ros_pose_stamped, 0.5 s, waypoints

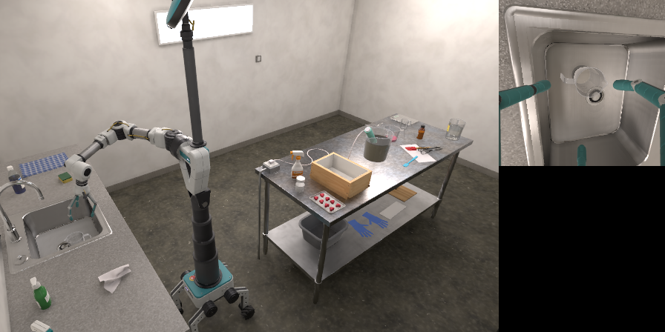R 587 -355 1012, 26 -6 -96, 84 -49 26, 124, tips 0 -61 200, 53 30 200, -72 41 199. Base. Camera 658 1403 2236, -50 -69 -53, -81 59 0
pose: {position: {x: 0.5873, y: -0.3549, z: 1.0116}, orientation: {x: 0.857, y: 0.498, z: 0.098, w: 0.093}}
gripper: {position: 0.1235}
thumb: {thumb_x: 0.0000, thumb_y: -0.0605, thumb_z: 0.1996}
index: {index_x: 0.0527, index_y: 0.0304, index_z: 0.1995}
middle: {middle_x: -0.0720, middle_y: 0.0414, middle_z: 0.1993}
base: {forward: 0.0000, left: 0.0000, turn_left: 0.000}

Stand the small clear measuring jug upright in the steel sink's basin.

pose: {position: {x: 0.5865, y: -0.3549, z: 1.0129}, orientation: {x: 0.857, y: 0.498, z: 0.096, w: 0.091}}
gripper: {position: 0.1233}
thumb: {thumb_x: 0.0000, thumb_y: -0.0603, thumb_z: 0.1996}
index: {index_x: 0.0531, index_y: 0.0305, index_z: 0.1994}
middle: {middle_x: -0.0720, middle_y: 0.0414, middle_z: 0.1991}
base: {forward: 0.0000, left: -0.0002, turn_left: 0.000}
